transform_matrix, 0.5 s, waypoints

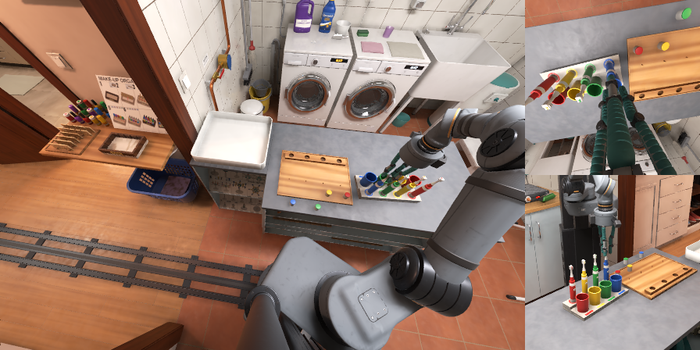R 599 -22 198, 0 0 -100, -87 49 0, 24. Base. Camera -6 207 840, 41 29 -87, 57 -82 0
matrix: -0.491 -0.871 0.005 0.599 -0.871 0.491 0.003 -0.022 -0.005 -0.003 -1.000 0.198; gripper: 0.024
base: 0.000 0.000 0.000

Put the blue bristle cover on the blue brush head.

matrix: -0.334 -0.943 0.003 0.556 -0.943 0.334 0.002 0.024 -0.003 -0.002 -1.000 0.234
